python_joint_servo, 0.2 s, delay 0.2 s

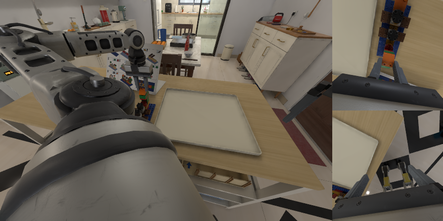R joints 111 9 -88 86 -69 96 -102, 402 27 263, 0 0 -100, 0 -100 0, 110. L joints 77 122 -78 114 97 -87 -135, 198 541 142, 0 0 -100, -79 61 0, 31. Torso joints 370. Base. Head 62 44. Camera 79 72 447, 34 63 -70, 88 -47 0
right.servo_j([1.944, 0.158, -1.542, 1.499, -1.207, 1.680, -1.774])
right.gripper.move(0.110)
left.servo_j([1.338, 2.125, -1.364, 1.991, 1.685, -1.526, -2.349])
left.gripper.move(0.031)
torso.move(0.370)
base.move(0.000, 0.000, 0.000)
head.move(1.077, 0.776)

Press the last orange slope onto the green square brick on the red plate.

right.servo_j([1.944, 0.156, -1.543, 1.496, -1.207, 1.681, -1.775])
left.servo_j([1.334, 2.120, -1.388, 1.986, 1.675, -1.501, -2.353])
left.gripper.move(0.001)
head.move(1.074, 0.775)
